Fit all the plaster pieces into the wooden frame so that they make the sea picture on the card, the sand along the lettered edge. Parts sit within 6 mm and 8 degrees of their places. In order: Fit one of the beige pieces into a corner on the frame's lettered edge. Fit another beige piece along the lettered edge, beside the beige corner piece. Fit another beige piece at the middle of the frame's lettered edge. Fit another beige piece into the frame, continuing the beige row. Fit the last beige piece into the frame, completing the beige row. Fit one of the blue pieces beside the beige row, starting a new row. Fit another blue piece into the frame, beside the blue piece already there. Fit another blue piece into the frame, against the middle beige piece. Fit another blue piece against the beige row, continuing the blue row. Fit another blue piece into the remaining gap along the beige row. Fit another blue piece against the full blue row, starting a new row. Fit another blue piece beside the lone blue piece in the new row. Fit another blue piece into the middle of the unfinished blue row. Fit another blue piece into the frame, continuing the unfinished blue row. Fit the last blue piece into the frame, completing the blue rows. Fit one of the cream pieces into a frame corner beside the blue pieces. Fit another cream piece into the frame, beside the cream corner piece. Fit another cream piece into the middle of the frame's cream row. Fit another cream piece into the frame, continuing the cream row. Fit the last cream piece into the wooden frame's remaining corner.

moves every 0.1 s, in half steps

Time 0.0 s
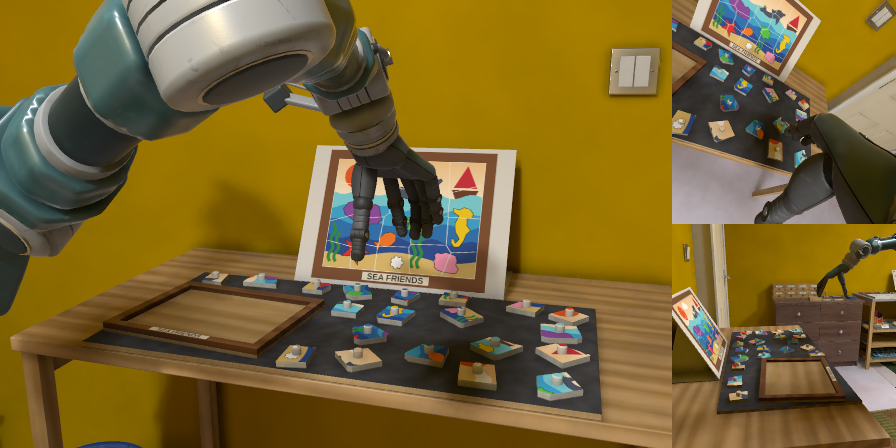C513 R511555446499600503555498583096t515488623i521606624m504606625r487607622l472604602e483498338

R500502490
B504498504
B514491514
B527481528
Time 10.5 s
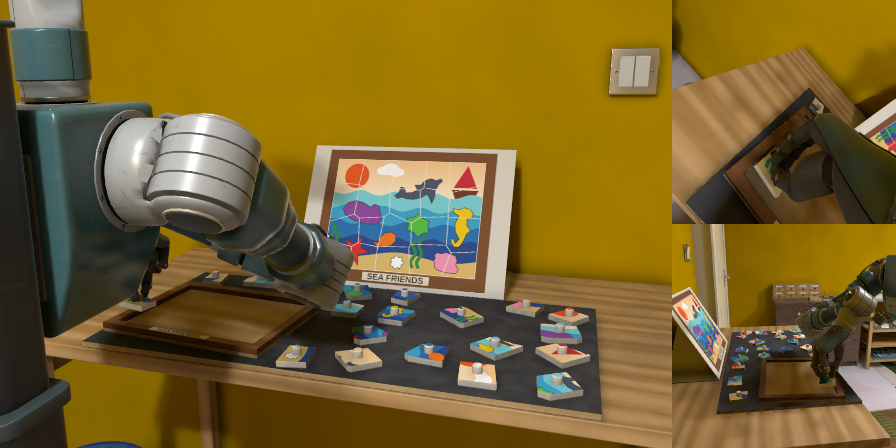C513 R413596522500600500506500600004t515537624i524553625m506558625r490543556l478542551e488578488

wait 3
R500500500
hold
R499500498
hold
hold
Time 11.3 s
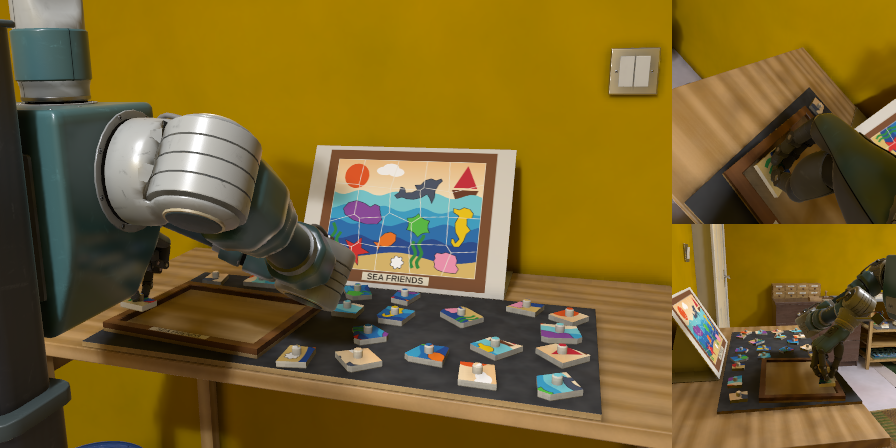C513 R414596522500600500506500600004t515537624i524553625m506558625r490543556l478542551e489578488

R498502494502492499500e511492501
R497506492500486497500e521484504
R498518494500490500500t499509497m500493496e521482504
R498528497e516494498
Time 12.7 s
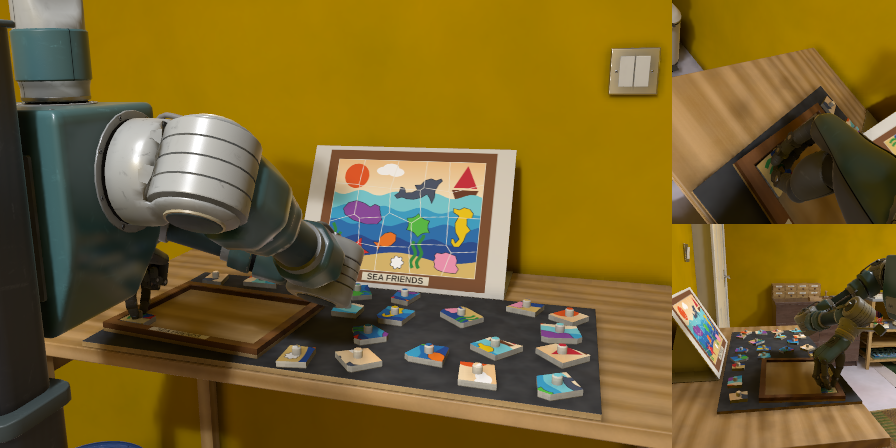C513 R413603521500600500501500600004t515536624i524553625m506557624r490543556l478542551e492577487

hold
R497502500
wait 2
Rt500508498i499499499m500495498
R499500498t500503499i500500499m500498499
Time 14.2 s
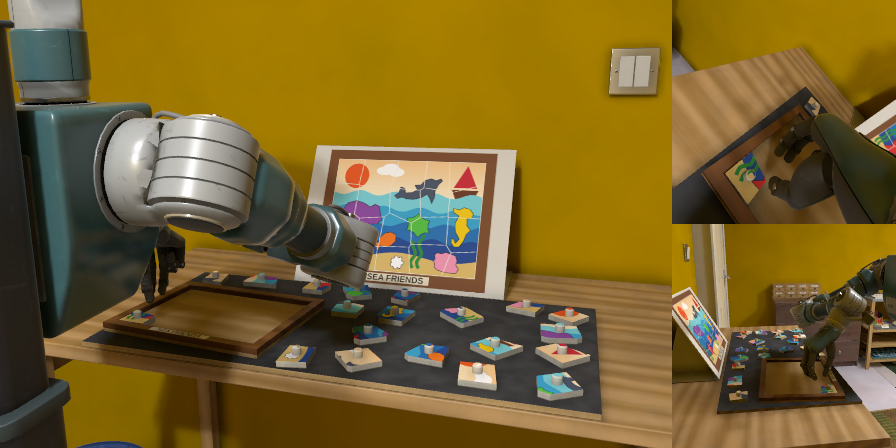C513 R422596527500600500503500600025t515527624i524567625m506567625r490540561l478540556e498570489

R599492554l500500503e583472467
R602500557r500501503l500500502e580480456
R601500560r500500502e571486454
R601500560e558496454
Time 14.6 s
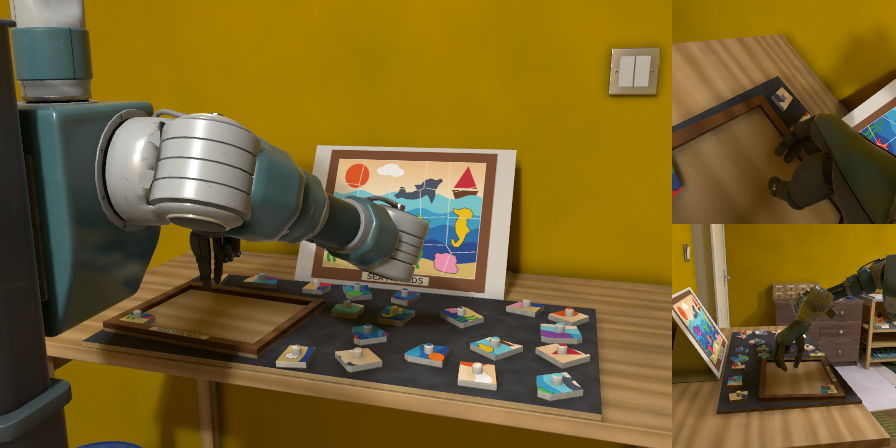C513 R444595539500600499504501600025t515527624i524567625m506566625r490540565l478540559e514565481

R603500559e552494456
R602500557502502499500l501499501e549484461
R603500559
R600500558
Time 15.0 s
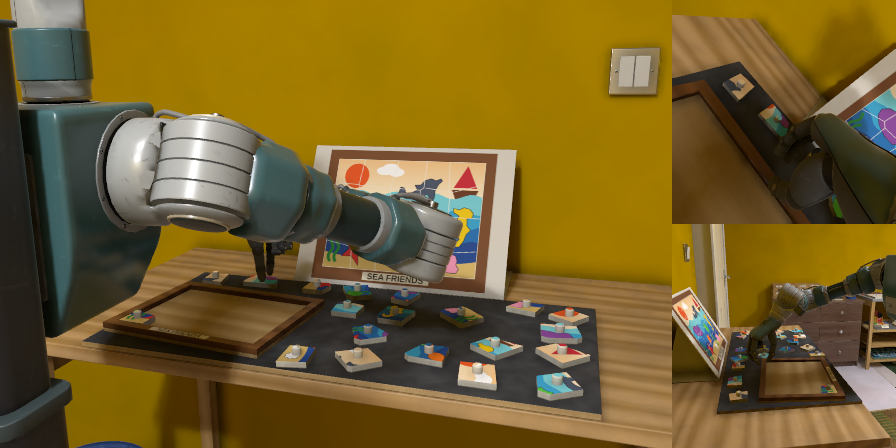C513 R466596552501600499505500600025t515527624i524567625m506566625r490540566l479539560e524563473

R599500557
R590502551
R576508544500502500500
R552514530
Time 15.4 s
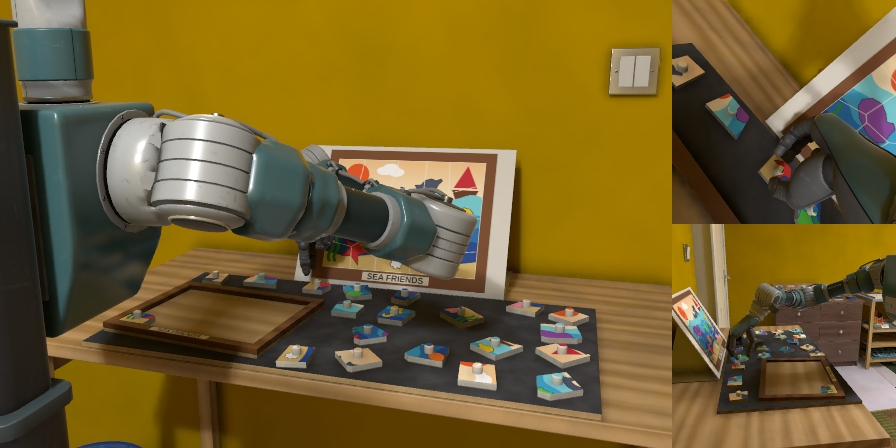C513 R484597562500600499505501600025t515527624i524567625m506566625r490540566l479539560e528560469

R532518518
R513512507
R503504500
hold
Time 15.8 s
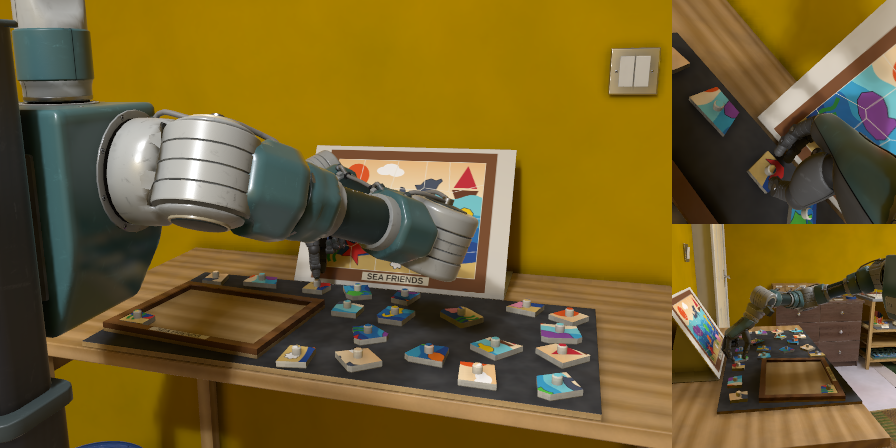C513 R488599564500600499505501600025t515527624i524567625m506566625r490540566l479539560e528561469

hold
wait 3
R494498499
hold
hold
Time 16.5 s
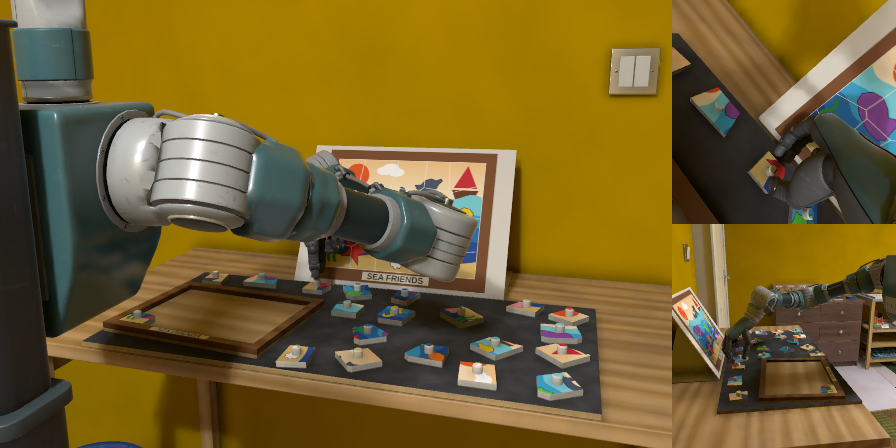C513 R487599564500600500506500600025t515527624i524567625m506566625r490540566l479539560e528561469

hold
R499510498t500505500i500497500m500495500
R497522500
R497524500i500497501m500495500
R497518500t500504500i500497501m500495500
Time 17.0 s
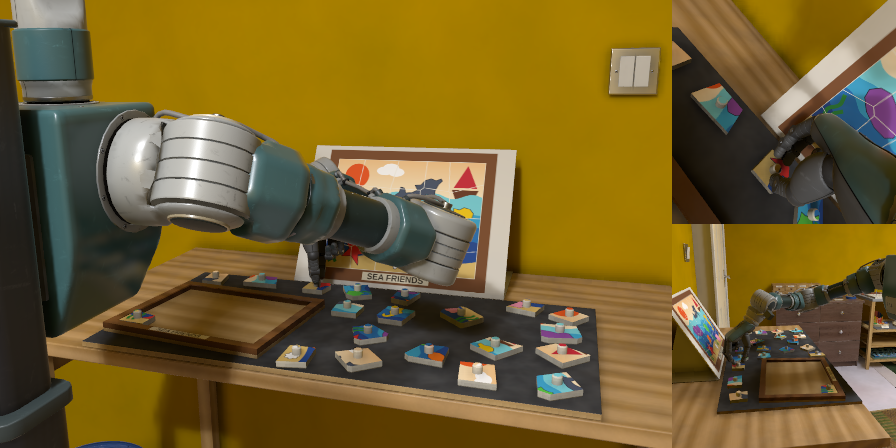C513 R487602564500600499506501600017t515531624i524564625m506562625r490540566l479539560e528562469

Rt500504500i500496500m500495500
R498502497i500494500m500495500
Rt500504500i500494500m500494500
Rt500499500i500494500m500499499
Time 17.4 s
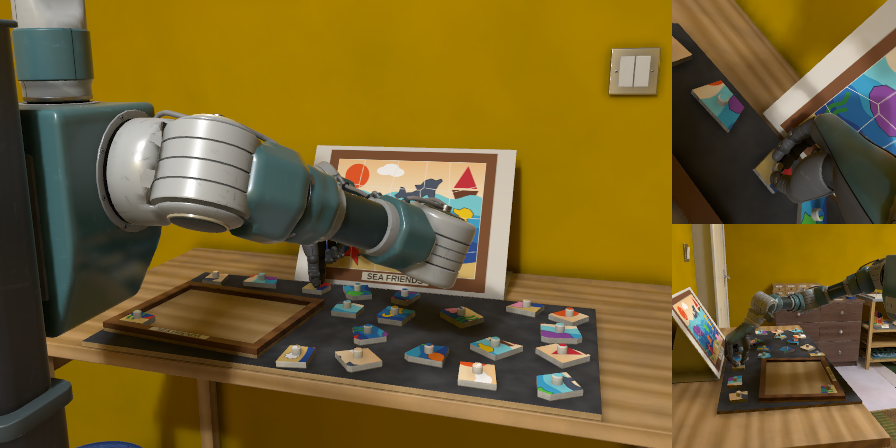C513 R487604564500600500506500600009t515534625i524559626m506557626r490540566l479539560e528563468

Ri500494500
Ri500493500
Rt500507498i499498499m500496499l500500499
Rt501512497i499498498m500494498r500500497l500500498
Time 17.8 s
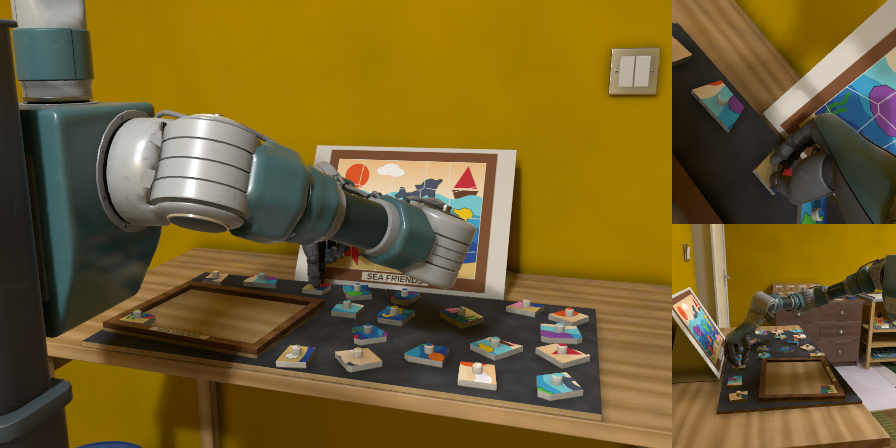C513 R487604564500600500506500600007t515533624i524553626m506557625r490540566l479539560e528563468

R497496500t501511498i499500499m500495499l501500497
R496490498i499498498m500495498r500500497
R489472493501496502500m500494498r500500497l501501497e507486499
R480456485501488502500i499496498r500500497e512478498
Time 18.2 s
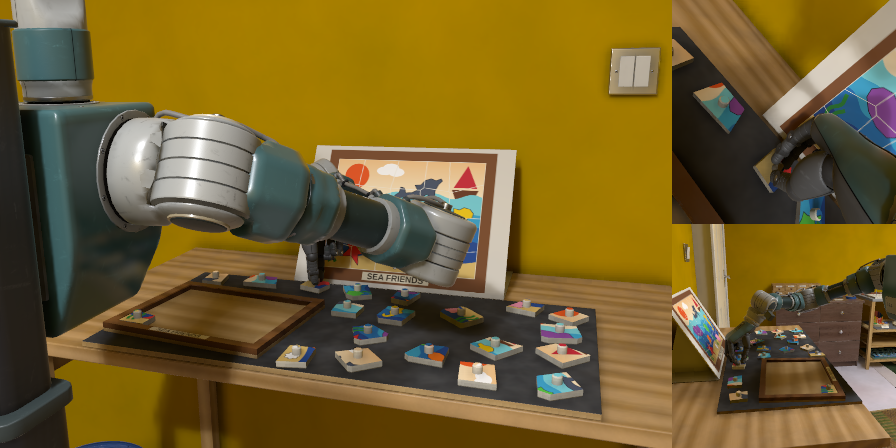C513 R486601564500600500505500600006t516535625i524555625m506557626r490540562l479539557e528562468

R459456468502470499500l500500498
R437464453502456499500t500508497r500500497l500500498
R424480443500446500500
R417492438498442501500t500509497m500493497r500501497l500501498
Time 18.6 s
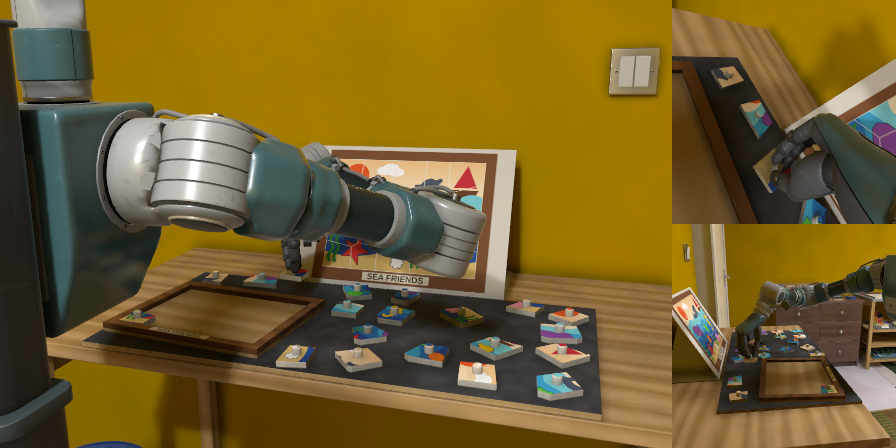C513 R475594555500600501476499597006t516535624i524555625m506557626r490540559l479540554e531559466

R413500436497440500500t500511497l500501498
R413500436500440500500t500512496i499496499m499492496
R415500438500440500500r500501499l500501499
R415500438498440501500l500501499
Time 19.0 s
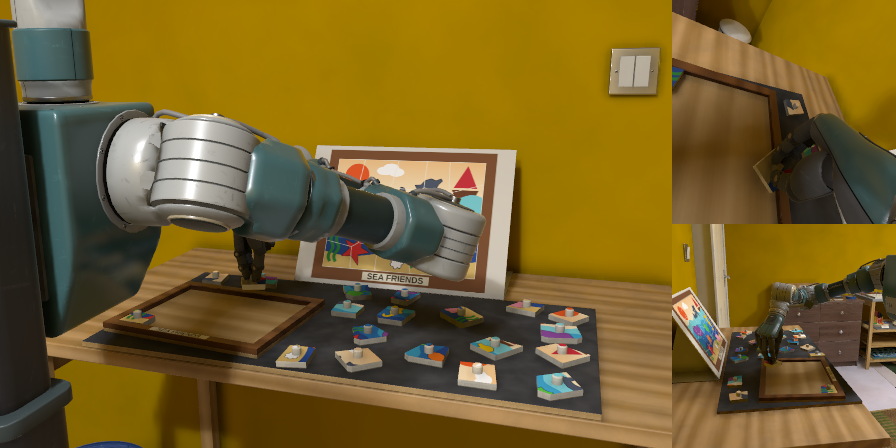C513 R457594542501600501437500578005t516535624i524555625m506556626r490541557l478541552e530560467

R415498438498440501500r500501499
R415498438498440501500e482500525
R413498436500440500500
R417500438500442500500r499502499
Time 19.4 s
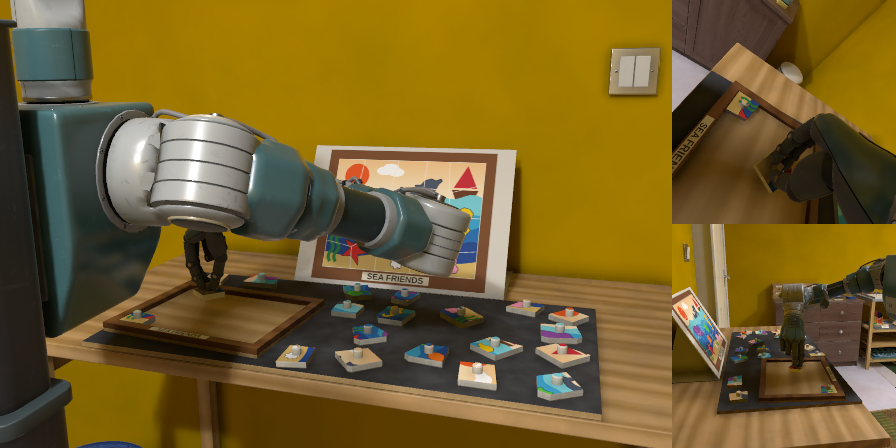C513 R440594529501600501410500543005t516536624i524555625m506556626r490542556l478541551e526561472

R424504443498446501500t499509497i499497499
R435508450498454501500t499510497i499496499
R451516465500468500500t499509497i499497499
R469520476500480500500t499508498i500498499m500494497
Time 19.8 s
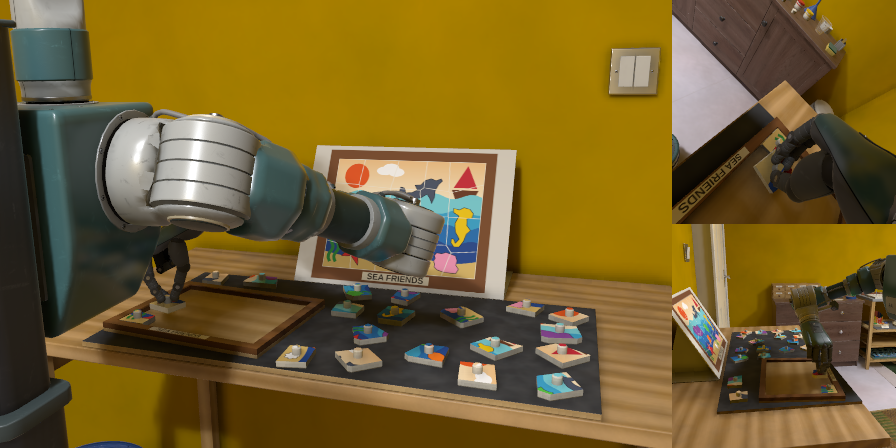C513 R426596518500600501401500511005t516535624i523555626m506556626r490543556l478542551e519563478

R483514488498490501500
R493504495
hold
hold
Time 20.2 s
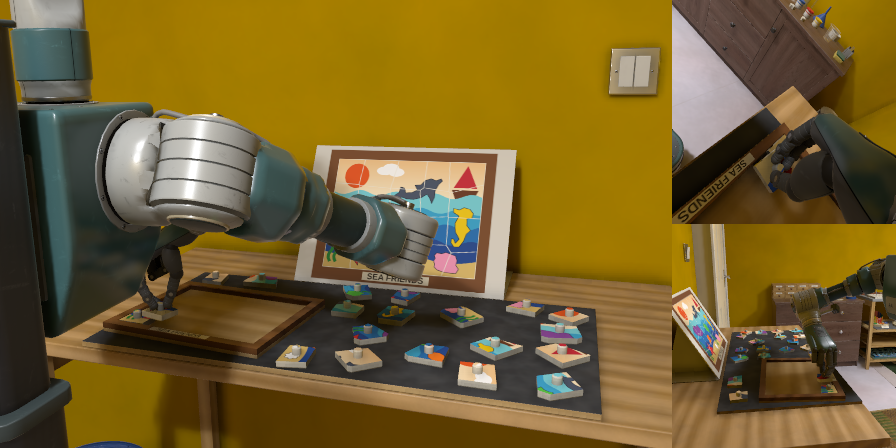C513 R424598517500600500400500506006t515535625i524555625m506556625r490543556l478542551e517564479

R500502497500488500500
R500504497502480499500
R499508498502486499500
R499514498
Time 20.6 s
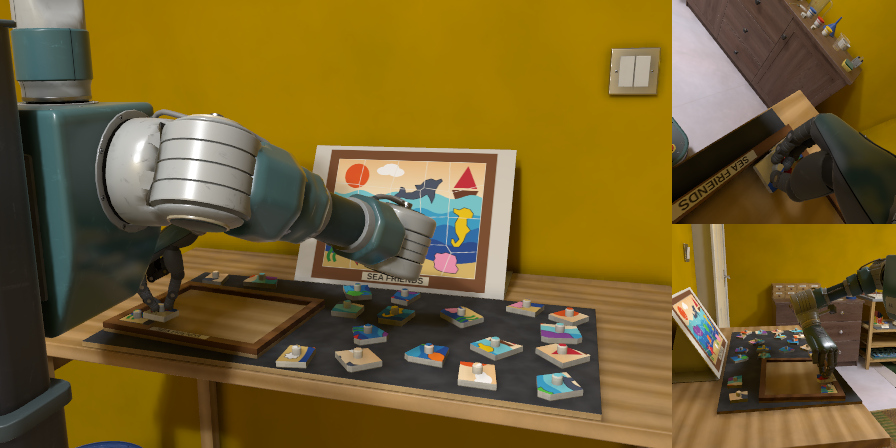C513 R424598517500600500400500498006t515535625i524555625m506556625r490543556l478542551e517565479

R498516497499498498500
R496516498
R493514498500500500500
R495510497
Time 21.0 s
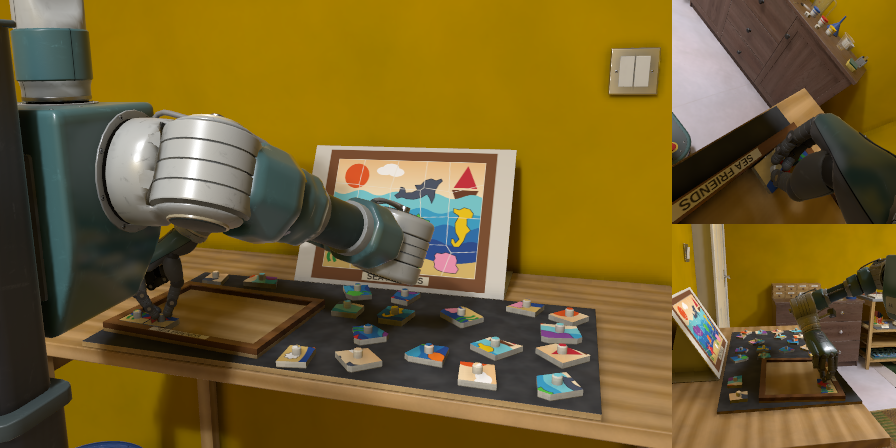C513 R424602517500600500400500496003t515536624i524554625m506555625r490543556l478542551e516566479

R496508498t499507498i499498500m500494498
R496508498m500495498r500499501l501500501
Rt498506498r500499502l501499502
Rr500499503
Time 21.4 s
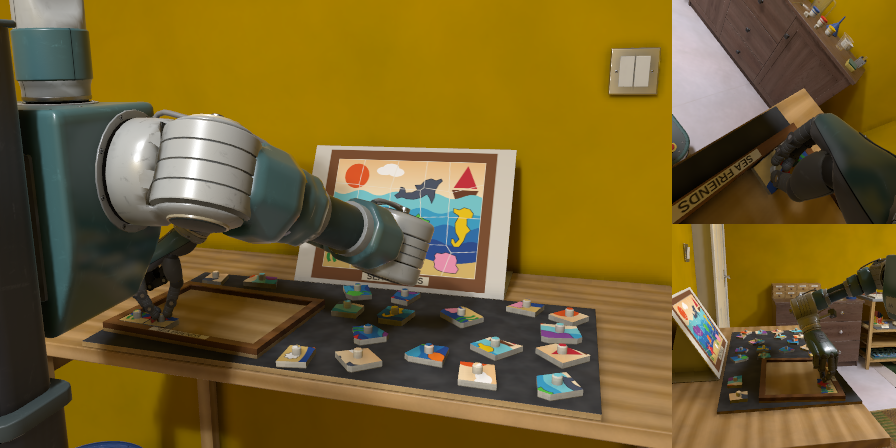C513 R424602517500600500400500496003t515535624i523553625m506554625r490542557l479541552e516566479

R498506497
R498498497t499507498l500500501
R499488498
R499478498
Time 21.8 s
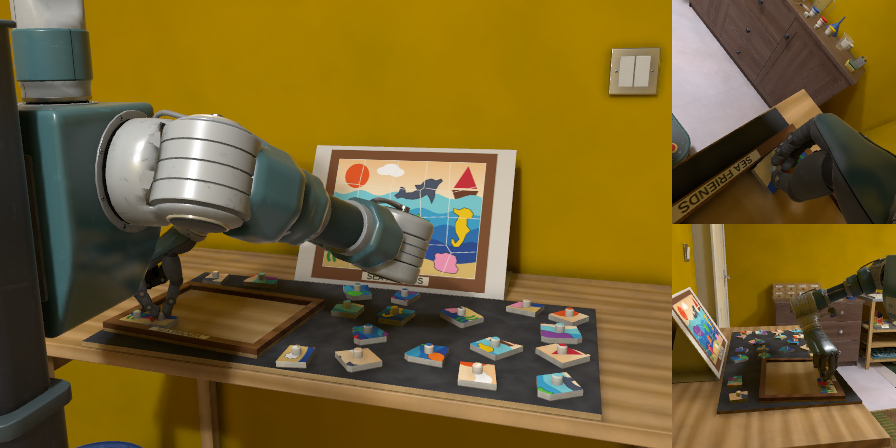C513 R424600517500600500400500497003t514536624i523553625m506555625r490542559l478541554e516566479

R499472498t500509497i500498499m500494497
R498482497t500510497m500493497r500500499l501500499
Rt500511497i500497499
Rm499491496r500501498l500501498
